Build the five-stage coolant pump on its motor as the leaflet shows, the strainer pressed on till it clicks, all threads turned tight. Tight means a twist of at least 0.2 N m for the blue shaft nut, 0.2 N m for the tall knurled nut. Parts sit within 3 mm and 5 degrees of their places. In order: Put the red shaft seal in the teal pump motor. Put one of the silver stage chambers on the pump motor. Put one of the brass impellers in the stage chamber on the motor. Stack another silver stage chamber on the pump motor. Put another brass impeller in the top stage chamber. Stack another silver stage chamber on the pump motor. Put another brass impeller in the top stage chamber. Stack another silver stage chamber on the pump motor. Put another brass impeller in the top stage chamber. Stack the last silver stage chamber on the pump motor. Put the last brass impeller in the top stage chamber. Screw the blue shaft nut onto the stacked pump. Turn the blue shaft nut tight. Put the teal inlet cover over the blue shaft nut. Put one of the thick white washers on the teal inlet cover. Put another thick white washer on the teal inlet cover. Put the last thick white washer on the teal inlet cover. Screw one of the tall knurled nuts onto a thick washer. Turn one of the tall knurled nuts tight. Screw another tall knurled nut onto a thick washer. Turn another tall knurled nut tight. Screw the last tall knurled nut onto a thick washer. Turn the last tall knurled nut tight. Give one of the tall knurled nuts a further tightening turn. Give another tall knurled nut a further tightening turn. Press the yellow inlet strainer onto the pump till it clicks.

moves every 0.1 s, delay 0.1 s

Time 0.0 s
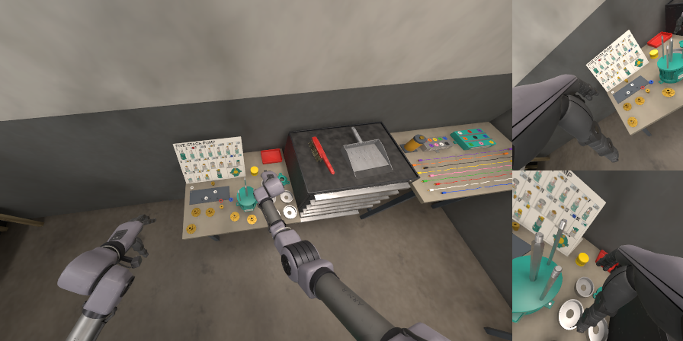C561 R513716349500600500485500599096t515488623i526605624m505606625r484606622l460602603e533635253 L403661271500600500515500401096t515512623i526395624m505394625r484394622l460398603e392623167

hold
R504497501500501500500 L504501500501500501500t500497501i500501500m500501500r500502500l500501501
R509492501500503500500 L512503499502500503500t500488503i500506502m500503501r500504500l501502501
R519486502500505500500 L522505498502501504500t500498501i500503501m500503500r500503500
R526481503500507500500 L528505498501501504500t500492502i499507502m500504500r500503500l501502501
R531477505500508500500 L532503498500500503500t500485502i499511502m500505500
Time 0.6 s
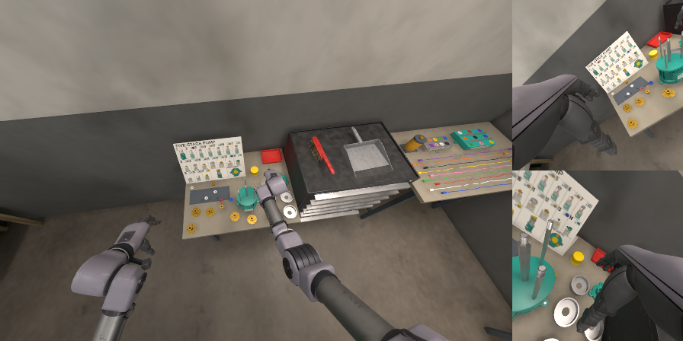C561 R520711350500600500492500600096t515488623i526605624m505606625r484606622l460602603e535638249 L411662271495600503514503401091t515505625i525401626m505397626r484398622l461400604e416640168

R534474505500509500500 L536501497499500502500t500501499i500499499m500501500r500502500l500499500
R534474505500509500500 L535500496498501501500t500506498i501495498m500502500r500502500l500500501
R532476505500509499500 L530498497497501500500t500508498i501492497r500502500l500501501
R527475505500509500500 L523497498497501500500t500501500i501495498m500503500r500503500l500502501
R523473505500509500500 L516498498498500499500t500499500i501495498m500503500r500503500l500500501
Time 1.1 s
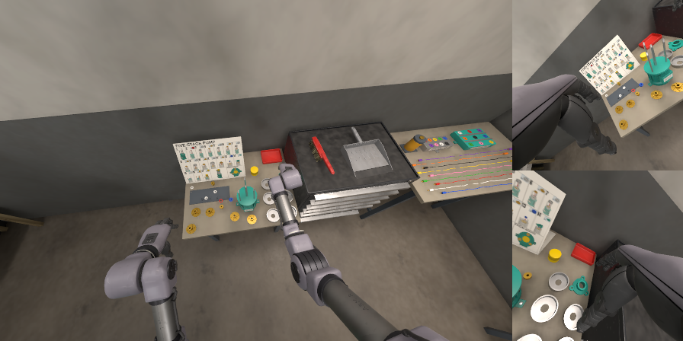C561 R537697352500600501509499600096t515488623i526605624m505606625r484606622l460602603e541641247 L427662269494600500513500401086t515504625i525406628m505401626r485401622l461402605e459650180

R516466504500511501500 L509499498498500499500t500497500m500503500r500503500l500501501
R509457505500513503500 Lt500492501i501496499l501504502
R504449507500515503500 Lt501478501i500504501m500505500r500502500l501504502
R501445507501516503500 Lt500500499i501495498m500503500r500503500l500501501
R499443507501516504500 Lt500504499i500497498m500503500r500504500l501502501
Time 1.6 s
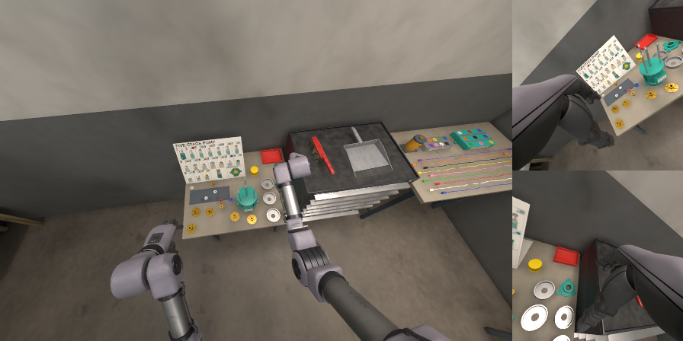C561 R542677355496600502530500595096t515488623i526605624m505606625r484606622l460602603e541640250 L429661269495600498513499401068t516490626i525407628m505406626r485405622l462405607e464650182

R499445506501516504500 Li500500498m500502500l501503501
R499443507502517504500 Lt500501500i500502498m500503500r500503500l501504501
R499445506502516503500 Lt500499500i500502498r500503500l501503501
R500446506502515503500 Lt500497500m500503500r500504500l501503501
R499450506501514503500 Li500503500m500503500
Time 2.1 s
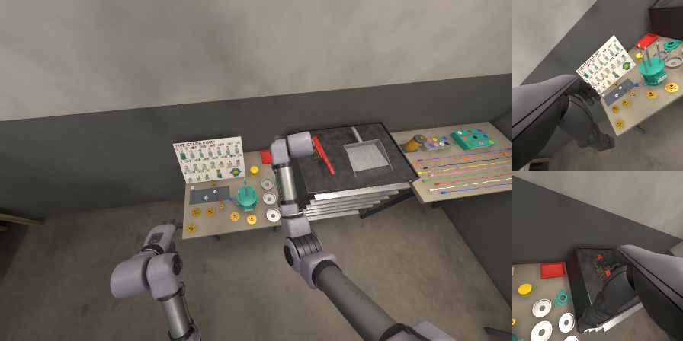C561 R541644359489599508559500581096t515488623i526605624m505606625r484606622l460602603e534630261 L429661269495600498513499401072t515496625i525408626m505410626r485411622l463411609e464650182

R499458505501512502500 Lt500497500i500504500m500503500r500503500l501503501
R499465504501510501500 Lm500503500
R500475503501508501500 Lt500498500i500504500m500503500r500503500l501503500
R500483502501505501500 Lt500497500i500504500
R500490501501503501500 Lt500497500i500502500
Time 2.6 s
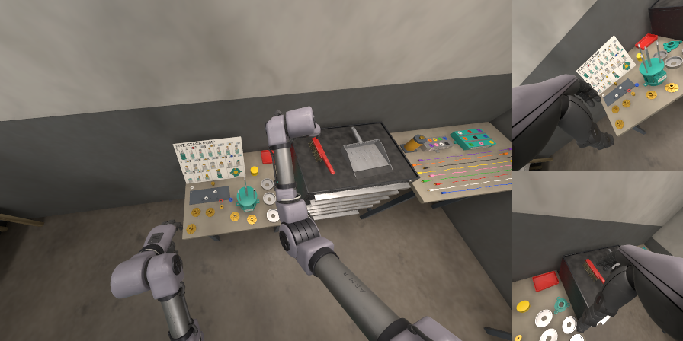C561 R541628361488599512572500569096t515488623i526605624m505606625r484606622l460602603e530623268 L429661269495600498513499401063t515493625i524414626m505415626r486415622l464416610e464650182

Lt500483499i499508500m500505499
R500499500500500500500 Lt500501500i500501500m500501500
Lt500496500i500503500m500501500
Lt500507500i500497500m500498500
B500501501
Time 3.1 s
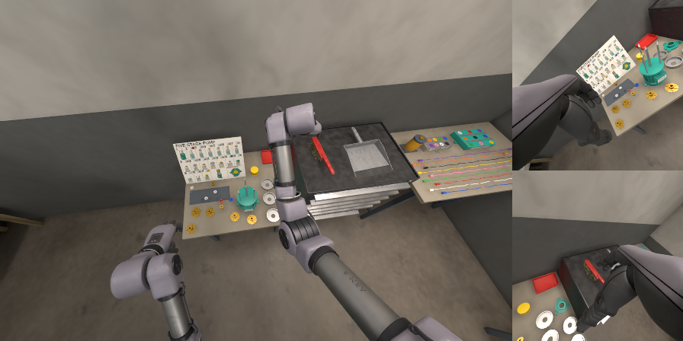C561 R541626361488598513573500569096t515488623i526605624m505606625r484606622l460602603e530622268 L429661269495600498513499401054t515487625i524418626m505417625r486415622l464416609e464650182

B499507505
R499501500 B497519513
B495534523
B494546532
B492555538
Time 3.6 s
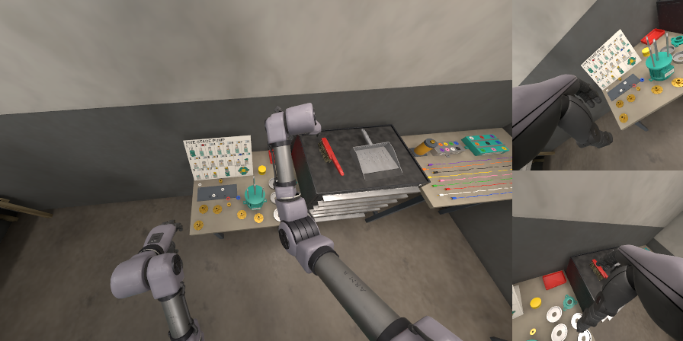C561 R528632360488598512572500570096t515488623i526605624m505606625r484606622l460602603e518627268 L418666266495600498514499401059t515490625i524416626m505416625r486415622l464416609e454654180

B491560541
B490563543
B490561543
B491555539
L502501500 B493547533
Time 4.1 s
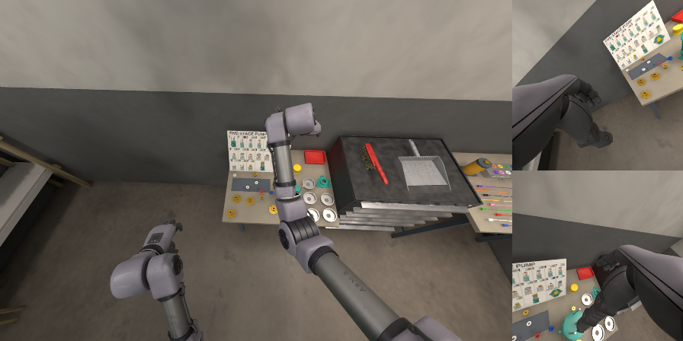C561 R530631361488598512571500570096t515488623i526605624m505606625r484606622l460602603e522626269 L421665267495600498515499401059t515490625i524416626m505416625r486415622l464416609e458653180

B495537525
B497523516
hold
hold
B500500500
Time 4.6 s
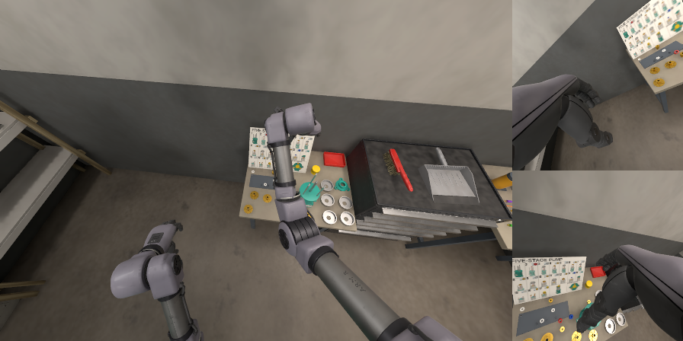C561 R541628362488598513573500568096t515488623i526605624m505606625r484606622l460602603e530623270 L429663271495600498512499401059t515490625i524416626m505416625r486415622l464416609e463651184

R499501500 L500501500
R498505500e499504500 L499504500e499504500
R501509500e500509500 L500509500e498510500
R501513500e500514500 L500513500e499514500
R500516500e500517500 L500516500e500517500
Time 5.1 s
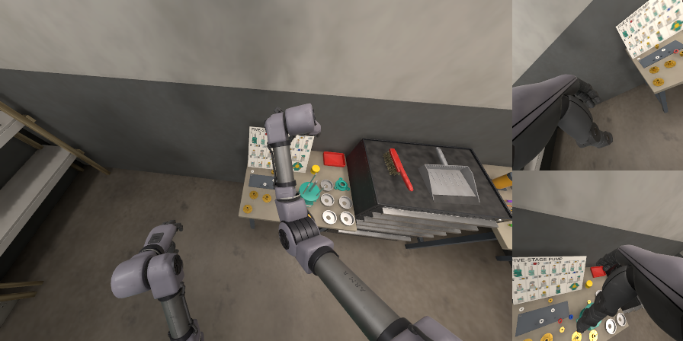C562 R541633358488598513573500568096t515488623i526605624m505606625r484606622l460602603e530628266 L429668267495600498512499401059t515490625i524416626m505416625r486415622l464416609e463656179

R500521500e500520499 L500521500e500520499
R500525500e500523498 L500525499e499521497
R500525500e500522498 L500525499e499520497
R500524500e500522499 L500524500e500521498
R500521500e499521500 L500521500e500521500
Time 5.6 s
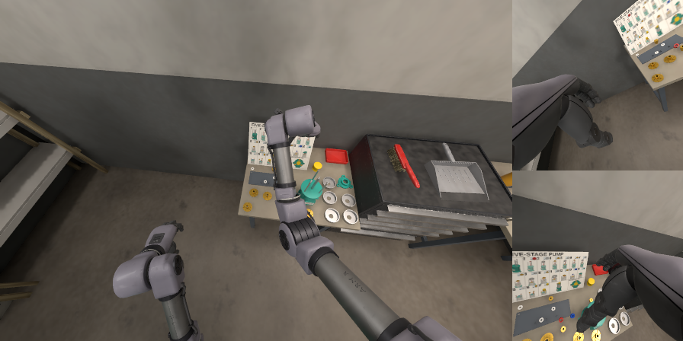C561 R544632362488598513574500568096t515488623i526605624m505606625r484606622l460602603e532626270 L431667272495600498511499401059t515490625i524416626m505416625r486415622l464416609e464653183

R500521500e499521500 L500521500e500522500
R500520500e499521500 L500520500e500521500
R500522500e500522500 L500522500e500521500
R500520500e499521500 L500520500e500521500
R500521500e500521500 L500521500e500521500
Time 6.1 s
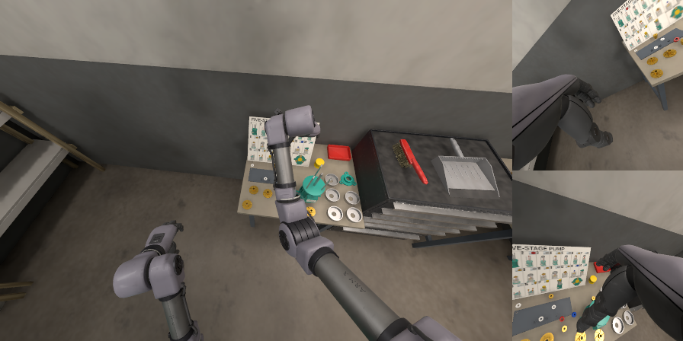C560 R539634366488598513573500569096t515488623i526605624m505606625r484606622l460602603e528629273 L427669274495600498512499401059t515490625i524416626m505416625r486415622l464416609e461655186

R500520500e499520500 L500520500e500521500
R500520500e499520500 L500520500e500521500
R500519500e499520500 L500519500e500521501
R500521500e500521500 L500521500e500521500
R500521500e500521500 L500521500e500521500
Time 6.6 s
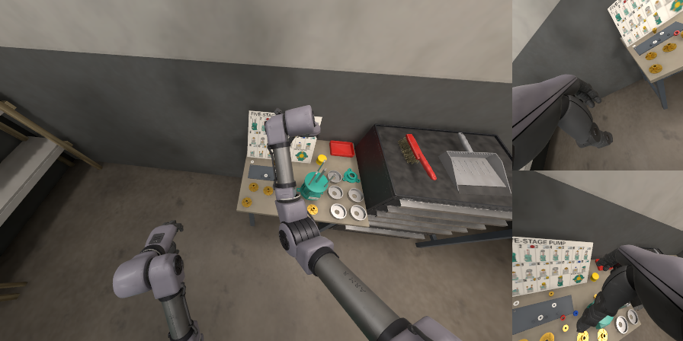C560 R543630360488598513573500568096t515488623i526605624m505606625r484606622l460602603e531625267 L430665269495600498512499401059t515490625i524416626m505416625r486415622l464416609e464652180

R500522500e500522500 L500522500e500521500
R500520500e500521500 L500520500e500521500
R500521500e500521500 L500521500e500521500
R500522500e500521500 L500522500e500521500
R500520500e499520500 L500520500e500521501
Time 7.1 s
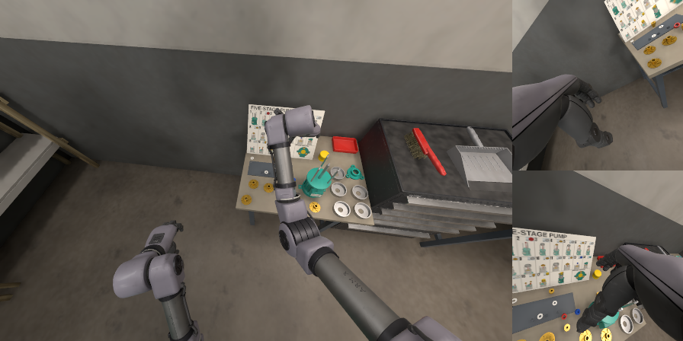C561 R544632358488598513573500568096t515488623i526605624m505606625r484606622l460602603e533626265 L432667267495600498512499401059t515490625i524416626m505416625r486415622l464416609e466653178

R500521500e500521500 L500521500e500521500
R500521500e500521500 L500521500e500521500
R500520500e499520500 L500520500e500521500
R500519500e499520500 L500519500e500521501
R500520500e499521500 L500520500e500521500
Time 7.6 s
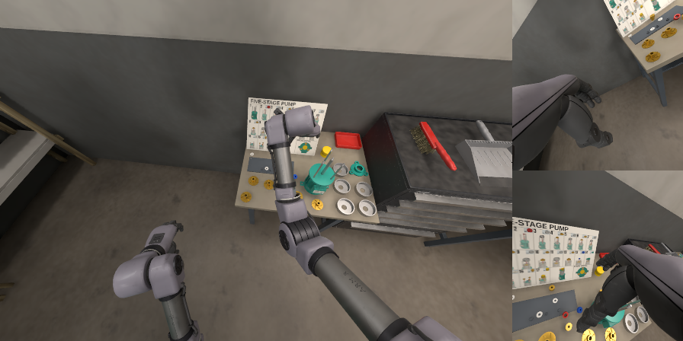C561 R541631362488598513573500568096t515488623i526605624m505606625r484606622l460602603e530625270 L429666271495600498512499401059t515490625i524416626m505416625r486415622l464416609e462652183

R500521500e500521500 L500521500e500521500
R500522500e500521500 L500522500e500521500
R500519500e499520501 L500519500e500521501
R500515500e499519502 L500515500e500522504
R500510500e499513502 L500510500e500516504
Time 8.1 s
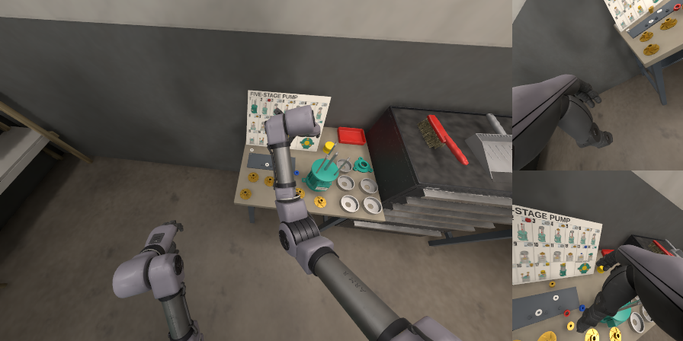C560 R538626364488598513574500567096t515488623i526605624m505606625r484606622l460602603e525621272 L424661274495600498511499401059t515490625i524416626m505416625r486415622l464416609e457648186

R500506500e499507501 L500506501e500508502
hold
R500501500 L500501500
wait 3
Rm500499500
Rm500488501r501494501l500499500
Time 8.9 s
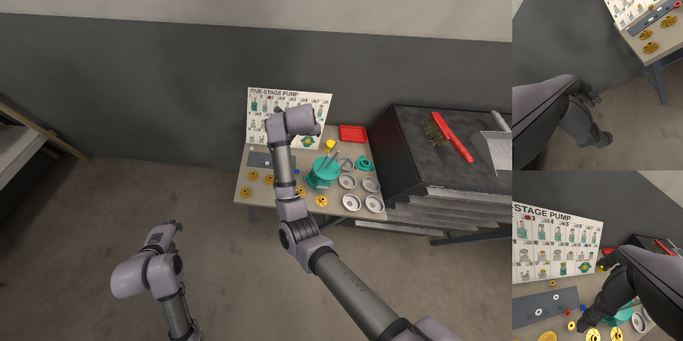C562 R539633356488598513572500569096t515488623i526605624m505606625r484606622l460602603e529628263 L428668263495600498513499401059t515490625i524416626m505416625r486415622l464416609e463656176

Rm500457488r503467498l504482506
Rm500443464r505439474l510452499
Ri500499500m500459455r504447453l512440473
Rm500482467r501473451l507460454
Rl502486461
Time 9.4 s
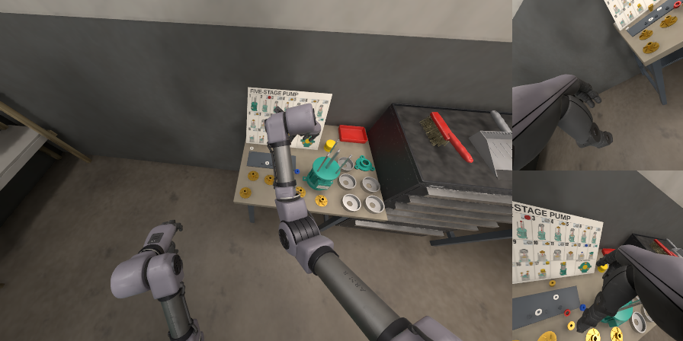C562 R539633356488598513572500569072t515488623i526604625m505546585r489542585l473542589e529628263 L428668263495600498513499401059t515490625i524416626m505416625r486415622l464416609e463656176

Rm500498493
Rr500500496l500500494
R500503500t500503501i499493501r500500498
R500509500499499499500t500505501i499491501
R501517500499497499500i499492501
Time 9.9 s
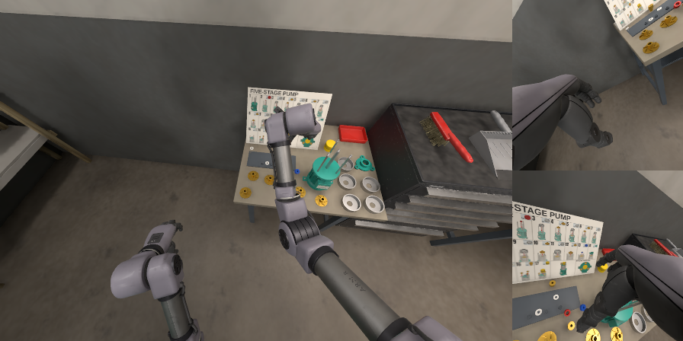C562 R539633356488598513572500569069t515488623i526602625m505543575r489540566l473537560e529629263 L428668263495600498513499401059t515490625i524416626m505416625r486415622l464416609e463656176

R501525500499495498500t500504500i500494500
R501533500498494498500t500506500i500495500
R501541500497493497500t500506500i500495500
R502546500497492497500t500506500i500495500
R502549499498491497500t500506500i500495500
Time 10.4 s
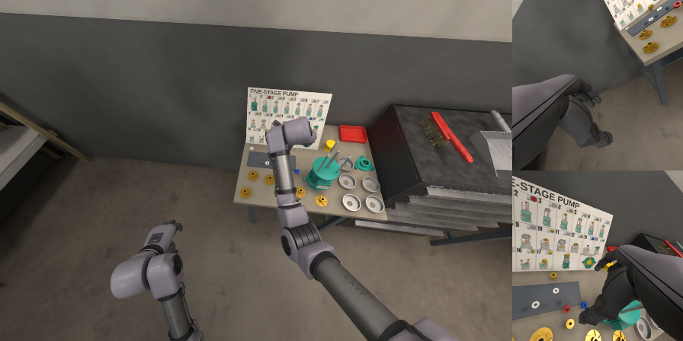C562 R539650356491599507564500576053t515499624i524590626m505543575r489540566l473537560e532635258 L428668263495600498513499401059t515490625i524416626m505416625r486415622l464416609e463656176

R502549499498491497500t500506500i500495500
R501549499498492496500t500506500i500495500
R501547500498492496500t500506500i500495500
R501542500498492497500t500505500i500495500
R502536500499493498500t500504500i500495500
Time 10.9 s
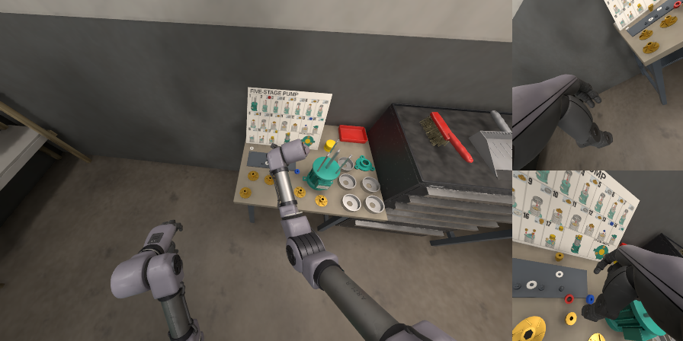C562 R540676355497600502552500586040t515508624i524582626m505543575r489540566l473537560e536640253 L428668263495600498513499401059t515490625i524416626m505416625r486415622l464416609e463656176

R501529500499495498500t500504500i500495500
R501522500499497498500i500495500
R501515500500497499500t500504500i500495500
R501508500i500495500
R500504500t500504500i500495500
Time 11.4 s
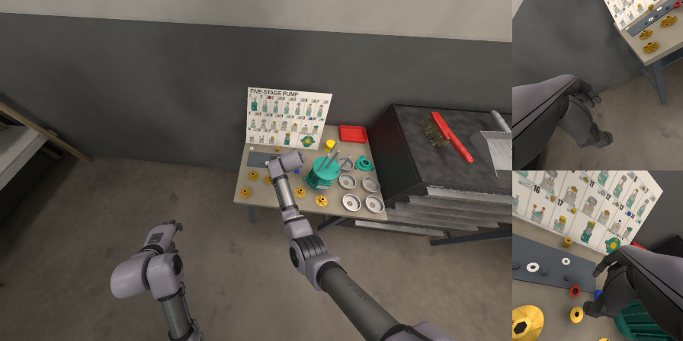C562 R541688355500600500545500590030t516513624i523574626m505543575r489540566l473537560e538642252 L428668263495600498513499401059t515490625i524416626m505416625r486415622l464416609e463656176

Rt499504500i499495500
Rt499504500i499495500
Rt500504500i500495500
Rt500505500i499495500
Ri499495500
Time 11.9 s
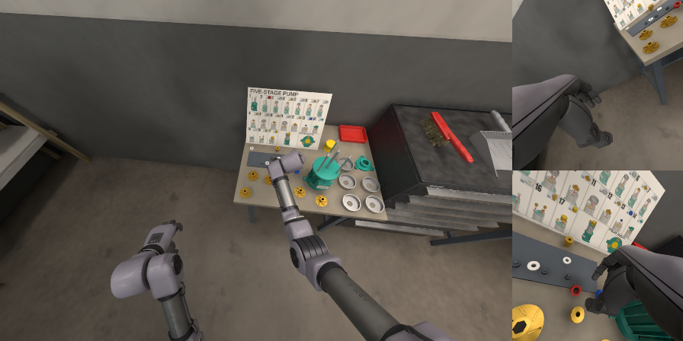C562 R541689355500600500545500590020t515519624i522566626m505543575r489540566l473537560e538642252 L428668263495600498513499401059t515490625i524416626m505416625r486415622l464416609e463656176

Rt500504500i500495500
Rt500504500i499495500
Rt500504500i499494500
Rt500505500i499494500
Rt500505500i499494500
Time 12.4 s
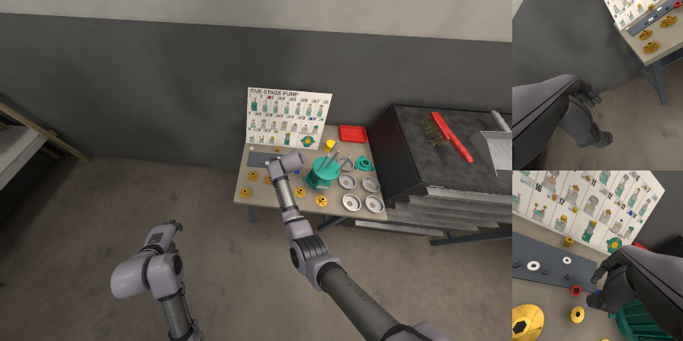C562 R541689355500600500545500590010t515525624i521557626m505543575r489540566l473537560e538642252 L428668263495600498513499401059t515490625i524416626m505416625r486415622l464416609e463656176

Rt500505500i499494499
Rt500505500
Rt500505500i500497500
Rt500505500
Rt500505500
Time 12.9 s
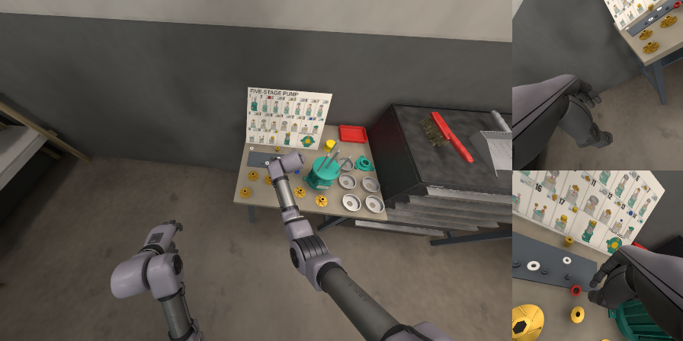C562 R541689355500600500545500590000t515533624i521551626m505543575r489540566l473537560e538642252 L428668263495600498513499401059t515490625i524416626m505416625r486415622l464416609e463656176

R498503500499501499500t500505500
R495508500499503499500t500505500
R493511501500505500500t500505500
R493513501500506500500t500505500
R495514501500504500500t501504498i500495498m500500499
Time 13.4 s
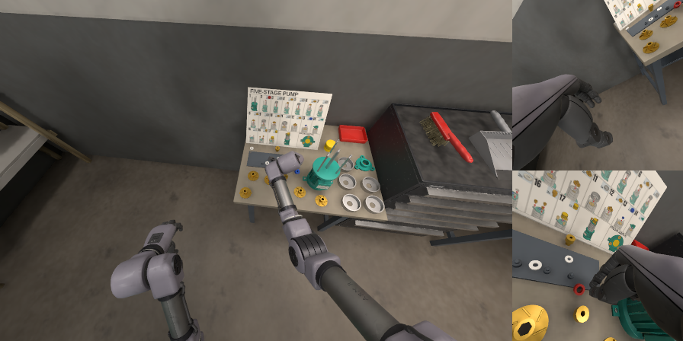C562 R539692355500600500549500587000t515539625i521551626m505543575r489540566l473537560e536640253 L428668263495600498513499401059t515490625i524416626m505416625r486415622l464416609e463656176

R496514501500502500500t501505498i500493498m500500497r500500497l500500498
R498512500500501500500i500494498m500500497l500500497
R499510500m500500497r500500497
R500506500m500500497r500501498l500501498
Rr500501498
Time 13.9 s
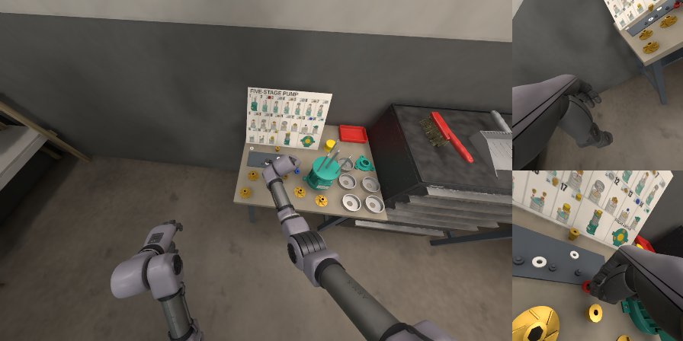C562 R537699355501600499552500585000t515540624i521550625m505543571r489540563l473537557e536639255 L428668263495600498513499401059t515490625i524416626m505416625r486415622l464416609e463656176

Rm500500498l500501499
Rt501504499i500496499r500500499l500501499
hold
R500501500
R500502500i500498499
R500502500t500504499m500500501r500500501l500499501
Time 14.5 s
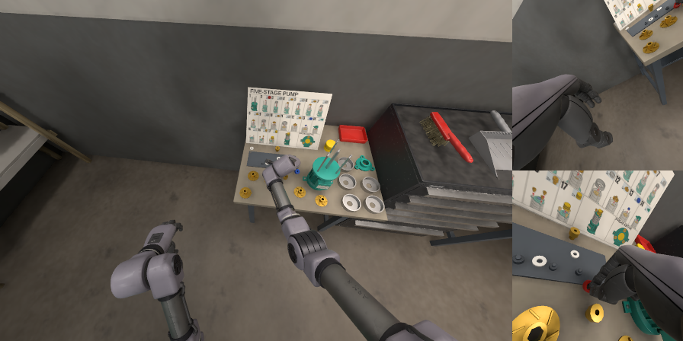C562 R538699355501600499552500586000t515539625i521549625m505543568r489541561l473539555e536639255 L428668263495600498513499401059t515490625i524416626m505416625r486415622l464416609e463656176

R500502500t500503499i500500499m500500502
R500502500i500502500m500500503r500500502l500499502
R500503500t501503499m500500503r500499503l500500502
Rl500500502
R500502501t501504499i500501500
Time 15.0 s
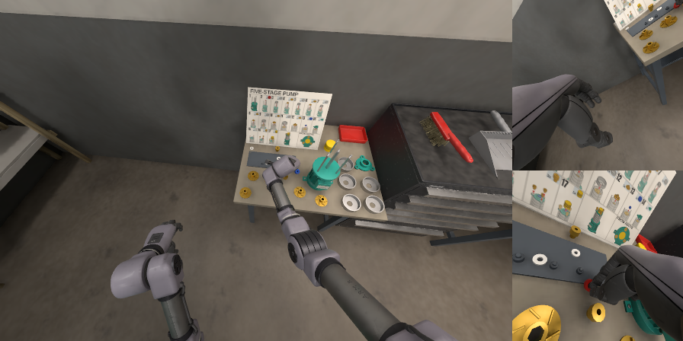C562 R537700355501600499552500586000t514538625i520548625m505543572r489540564l473538557e536639255 L428668263495600498513499401059t515490625i524416626m505416625r486415622l464416609e463656176

R500502501
R500503500
R500500500i500501500
hold
Rt501505499
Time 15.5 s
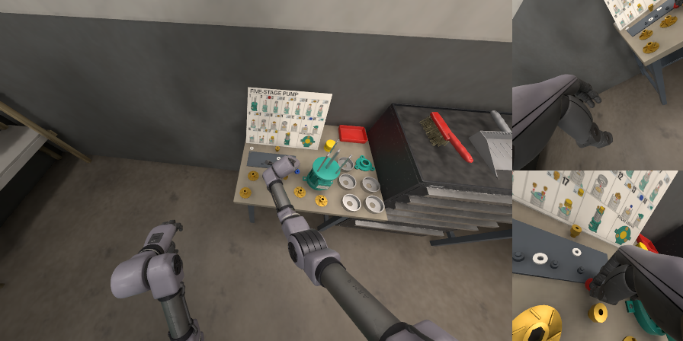C562 R537701356501600499552500586000t514538625i520548625m505543572r489540564l473538558e536639255 L428668263495600498513499401059t515490625i524416626m505416625r486415622l464416609e463656176

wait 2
Rm500500501
Rr500500501
Rl500500501
R500501499
hold
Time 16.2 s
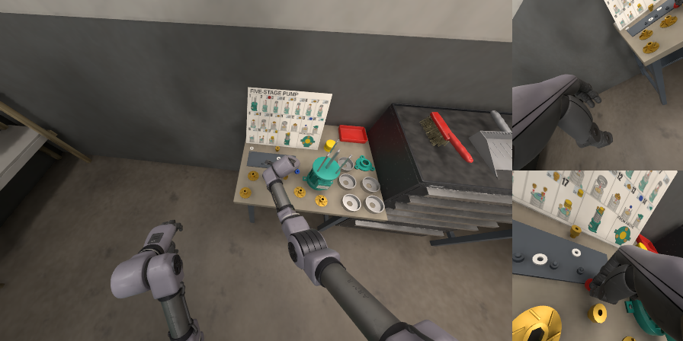C562 R537701356501600499552500586000t514538625i520548625m505543573r489540565l473538558e536638255 L428668263495600498513499401059t515490625i524416626m505416625r486415622l464416609e463656176

R499501500
R498501500t501504499m500500501
R497501500
R496501500
R495502500t501507499i499496499m500500499l500500499
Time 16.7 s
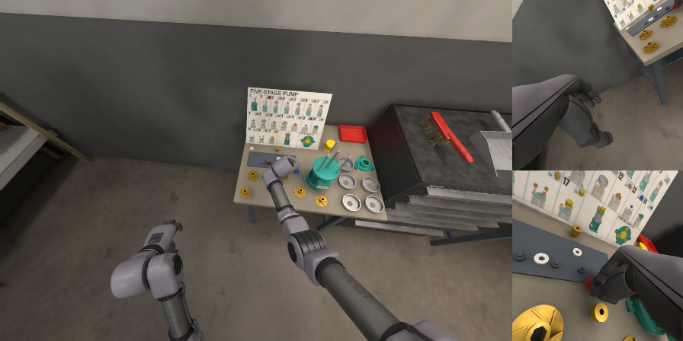C562 R537701355501600499552500586000t514540624i520546624m505543574r489540565l473538559e536638255 L428668263495600498513499401059t515490625i524416626m505416625r486415622l464416609e463656176

R494502500m500500497r500501498l500500498
R493503499r500500497l500500497
R491503498t502505498m500500497r500500497
R491503498m500500497r500501497l500501498
R491503498t503505498i500495498r500501498
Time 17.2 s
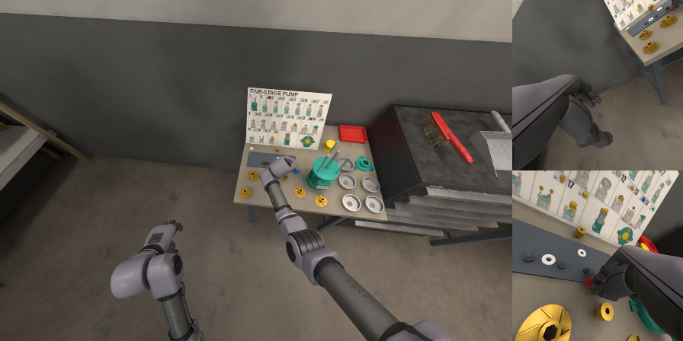C562 R534701355501600500552500585000t513542625i520546624m505543571r489540563l473538556e534638255 L428668263495600498513499401059t515490625i524416626m505416625r486415622l464416609e463656176

R491503498500501501500t503506498m500500498r500501498l500501498
R490503498t502506498i499494497m500501498r500501498
R489504498t502506498m500500497r500501498l500500498
R489503498m500501498r500500498
R490504497m500501498l500501499
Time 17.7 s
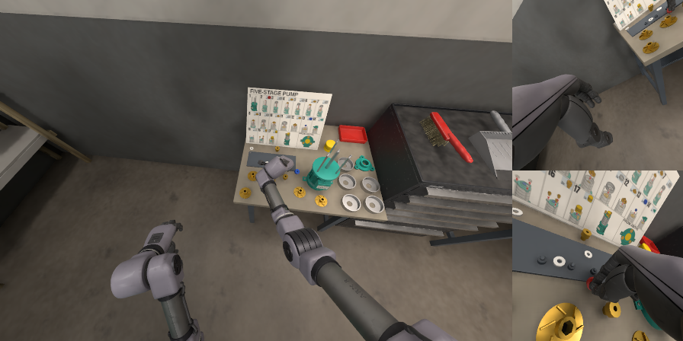C562 R529701355500600500553500585000t512543623i520546624m505544566r488542559l473539553e531636256 L428668263495600498513499401059t515490625i524416626m505416625r486415622l464416609e463656176

R492504497r500500499
R492503498
R492503498l500500499
R493503498
R494503498
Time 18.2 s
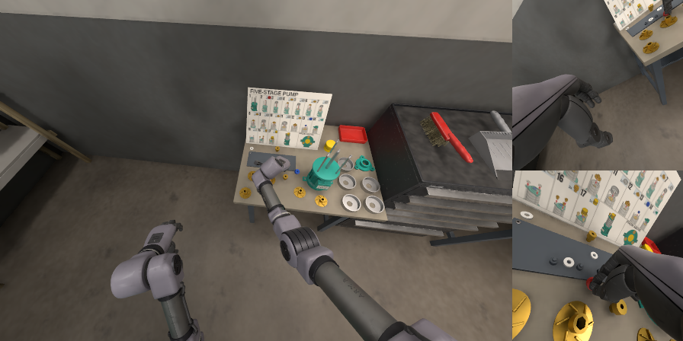C562 R525701355500600500553500585000t511543623i520546624m505545565r488542557l472540552e530635256 L428668263495600498513499401059t515490625i524416626m505416625r486415622l464416609e463656176

R495503498
R496503498
R497503498
R498503498500500500500
hold
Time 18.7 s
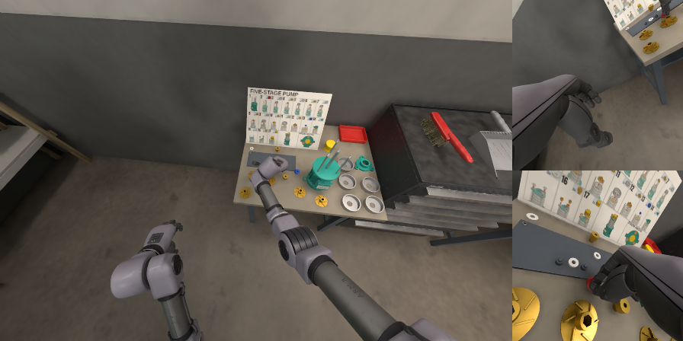C562 R523701355500600500553500585000t511543623i520546624m505545565r488542557l472540552e529634256 L428668263495600498513499401059t515490625i524416626m505416625r486415622l464416609e463656176

hold
hold
R501499498
R501495498499499500500
R501492499500497500500t504499500i500502501m500499502r500500502l500499502
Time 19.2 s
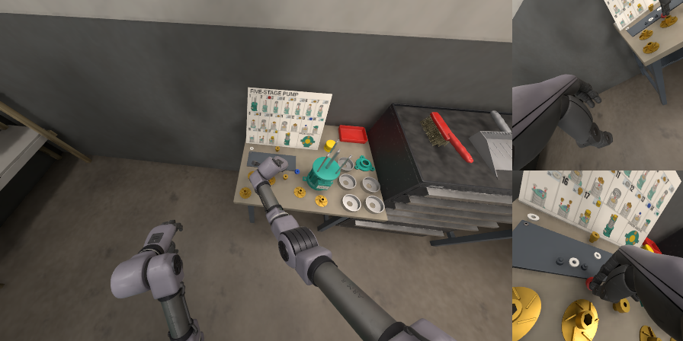C562 R523701354500600500553500585000t511543623i520546624m505545565r488542557l472540552e529635256 L428668263495600498513499401059t515490625i524416626m505416625r486415622l464416609e463656176

R501491501501495500500t504487501i501516502m500499505r500499505l500498505
R502494501501493501500t503479501i502525502m500500506r500499505l500498507
R502496501501490502500t503481501m500500506r500499505
R503496501501486503500i501513500m500500505r500499504l500500503
R503496502501484503500
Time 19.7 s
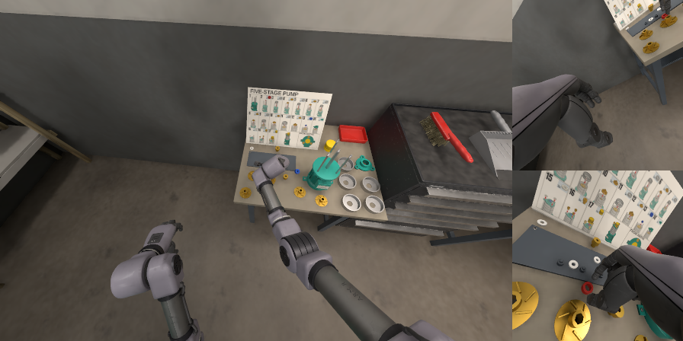C562 R524697355497600501538500593020t515522625i523571626m505544573r489540565l473538559e531639252 L428668263495600498513499401059t515490625i524416626m505416625r486415622l464416609e463656176

R503496502501482503500
R503496503501482504500
R504495503501481504500
R503495503500481504500
R503495503500481504500
